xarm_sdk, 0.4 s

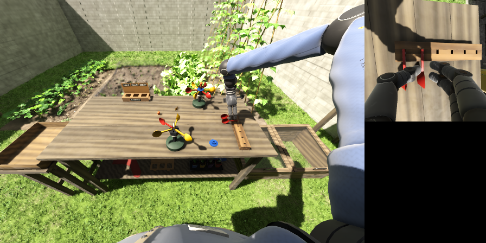R 793 -406 907, -22 -22 -95, -97 18 18, 18, tips 0 -21 177, 15 20 178, -15 20 178. Base. Camera 139 -10 1508, 72 -3 -70, -5 -100 0
arm.set_servo_cartesian([793.2, -405.7, 906.8, 169.3, -14.7, -97.8])
arm.set_gripper_position(102)
arm.move_thumb(0.0, -21.0, 176.7)
arm.move_index(15.2, 19.6, 177.7)
arm.move_middle(-15.2, 20.0, 178.1)
base.move(0.0, 0.0, 0.0)

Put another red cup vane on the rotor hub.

arm.set_servo_cartesian([794.1, -405.0, 871.3, 169.2, -15.1, -97.3])
arm.set_gripper_position(104)
arm.move_thumb(0.0, -21.0, 176.3)
arm.move_index(15.2, 19.7, 177.7)
arm.move_middle(-15.2, 20.4, 178.1)
